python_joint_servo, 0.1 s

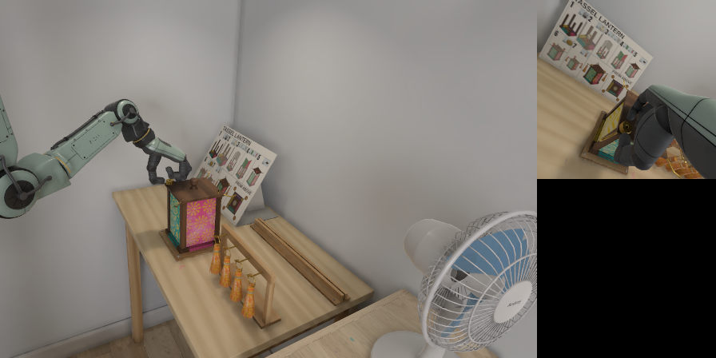R joints -48 1 111 -26 -82 39, 457 308 194, 4 0 -100, 99 9 4, 17, tips 22 31 128, 23 82 130, 8 53 89, -13 48 79. Torso joints 819. Base. Camera 340 -715 660, 37 84 -39, 93 -36 10
arm.servo_j([-0.843, 0.009, 1.943, -0.454, -1.432, 0.689])
arm.gripper.move(0.017)
arm.move_thumb(0.022, 0.031, 0.128)
arm.move_index(0.023, 0.082, 0.130)
arm.move_middle(0.008, 0.053, 0.089)
arm.move_ring(-0.013, 0.048, 0.079)
torso.move(0.819)
base.move(0.000, 0.000, 0.000)

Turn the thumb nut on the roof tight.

arm.servo_j([-0.746, -0.027, 1.984, -0.243, -1.311, 0.361])
arm.move_thumb(0.022, 0.030, 0.129)
arm.move_middle(0.007, 0.053, 0.089)
arm.move_ring(-0.013, 0.048, 0.080)
